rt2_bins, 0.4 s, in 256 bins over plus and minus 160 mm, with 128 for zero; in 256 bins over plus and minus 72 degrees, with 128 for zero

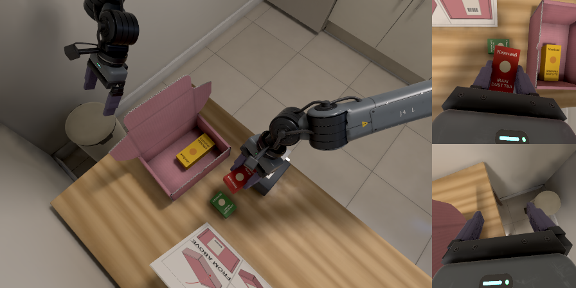R 428 -295 971, 53 -25 -81, -42 -91 0, 94. L 431 139 898, 42 -24 -88, -49 -87 0, 48. Base. Camera 658 149 1595, -37 -15 -92, -44 90 3

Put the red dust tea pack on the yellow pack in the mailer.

0 128 128 128 128 128 128 0 111 56 127 127 128 135 150 128 128 128
